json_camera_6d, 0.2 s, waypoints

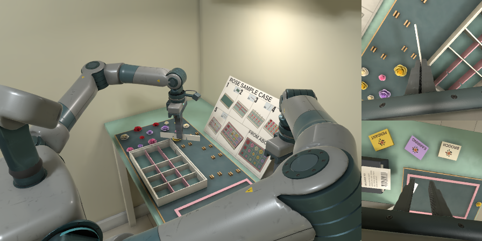R 290 186 773, 5 87 49, -89 27 -38, 34. L -4 62 1183, 6 87 49, -26 49 -83, 2. Base. Camera 727, -5 -87 -49
{"right": {"position": [0.290, 0.186, 0.773], "rotation": [0.460, 0.419, -0.783, -0.886, 0.267, -0.379], "gripper": 0.034}, "left": {"position": [-0.004, 0.062, 1.183], "rotation": [0.965, 0.080, -0.249, -0.256, 0.490, -0.833], "gripper": 0.002}, "base": [0.000, 0.000, 0.000]}

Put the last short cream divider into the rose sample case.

{"right": {"position": [0.290, 0.185, 0.773], "rotation": [0.460, 0.419, -0.783, -0.886, 0.267, -0.379], "gripper": 0.034}, "left": {"position": [-0.034, 0.074, 1.166], "rotation": [0.998, -0.014, -0.066, -0.050, 0.489, -0.871], "gripper": 0.000}, "base": [0.000, 0.000, 0.000]}
